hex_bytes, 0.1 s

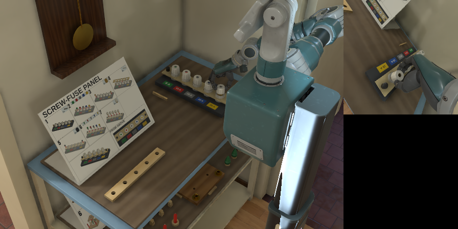R 204 1204 1501, 0 100 0, -98 0 22, 28, tips 15 25 124, 24 68 125, 6 67 125, -10 42 56, -22 41 51. Base. Camera 1309, 0 67 74, 100 0 0

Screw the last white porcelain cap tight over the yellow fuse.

8068068007FF7F98E6DF9800800800800800800800800800800800800800800800800800800
